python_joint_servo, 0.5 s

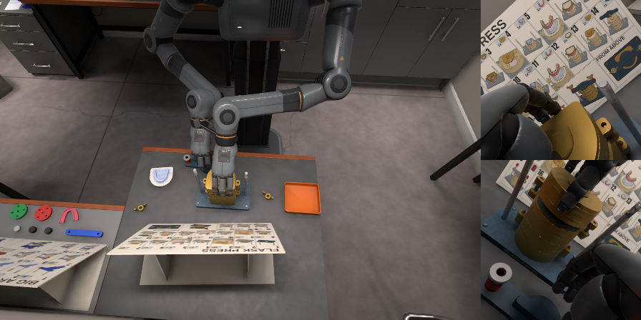R joints -16 38 -35 124 -10 -62 54, 421 -199 59, 2 1 -100, 100 -7 2, 34, tips 17 21 124, 26 72 125, 6 72 125, -13 40 66. L joints 50 9 -70 86 13 -82 79, 542 -137 142, 0 0 -100, -100 6 0, 83, tips 17 4 124, 28 -95 125, 6 -96 125, -17 -97 121. Torso joints 805. Base. Camera 931 -74 926, -50 0 -86, 0 100 0
right.servo_j([-0.277, 0.663, -0.611, 2.163, -0.167, -1.074, 0.939])
right.gripper.move(0.034)
right.move_thumb(0.017, 0.021, 0.124)
right.move_index(0.026, 0.072, 0.125)
right.move_middle(0.006, 0.072, 0.125)
right.move_ring(-0.013, 0.040, 0.066)
left.servo_j([0.864, 0.165, -1.223, 1.505, 0.224, -1.440, 1.380])
left.gripper.move(0.083)
left.move_thumb(0.017, 0.004, 0.124)
left.move_index(0.028, -0.095, 0.125)
left.move_middle(0.006, -0.096, 0.125)
left.move_ring(-0.017, -0.097, 0.121)
torso.move(0.805)
base.move(0.000, 0.000, 0.000)

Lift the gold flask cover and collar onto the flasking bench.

right.servo_j([-0.281, 0.663, -0.612, 2.164, -0.171, -1.073, 0.940])
right.gripper.move(0.068)
right.move_thumb(0.017, -0.011, 0.122)
right.move_index(0.029, 0.105, 0.124)
right.move_middle(0.006, 0.044, 0.079)
left.servo_j([0.865, 0.167, -1.220, 1.515, 0.223, -1.447, 1.379])
left.gripper.move(0.068)
left.move_thumb(0.018, -0.023, 0.126)
left.move_index(0.027, -0.076, 0.125)
left.move_middle(0.006, -0.086, 0.124)
left.move_ring(-0.017, -0.092, 0.122)
